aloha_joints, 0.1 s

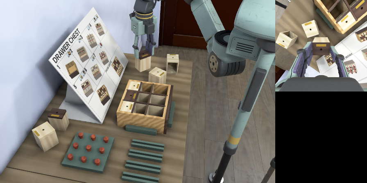R joints 49 115 -58 119 -52 102 110, 534 121 159, 1 0 -100, 46 89 0, 51. Torso joints 579. Base. Camera 124 923 720, 36 -67 -65, -88 -48 0
[0.850, 2.007, -1.008, 2.082, -0.910, 1.785, 1.917, 0.42, 0.579, 0.000, 0.000, 0.000]

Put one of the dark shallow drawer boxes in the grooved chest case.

[0.681, 2.010, -0.982, 2.077, -0.885, 1.807, 1.751, 0.34, 0.579, 0.000, 0.000, 0.000]
